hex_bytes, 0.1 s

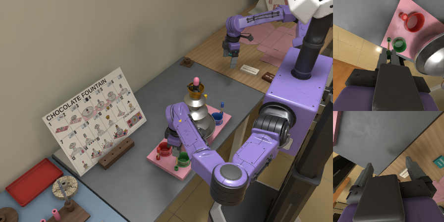R 326 945 1326, 0 100 0, -20 0 98, 94. L 38 970 746, 0 100 -1, 35 1 94, 14. Base. Camera 1116, 0 71 71, 100 0 0

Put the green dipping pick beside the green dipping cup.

8008008008008008000007FD8068567F2805800FFD800800800
